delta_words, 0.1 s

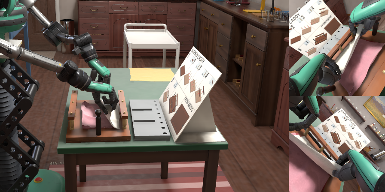R -117 556 1357, 27 96 -1, 89 -25 38, 0, tips 13 35 125, 20 48 121, 4 49 121, -10 38 59, -21 37 55. L -179 550 1539, -16 99 -4, -96 -14 24, 0, tips 12 -36 125, 21 -47 121, 4 -49 120, -10 -38 58, -21 -37 55. Base. Camera 1406, 1 34 94, 100 -3 0

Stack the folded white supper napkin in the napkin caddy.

R left 7 down 6 near 1 tipaway 0t500503499i500498499m500499499r500500500l501500500 L left 6 down 7 near 1 tipleft 1t501498499i500502498m500501500r500500501l501500500 B500500500
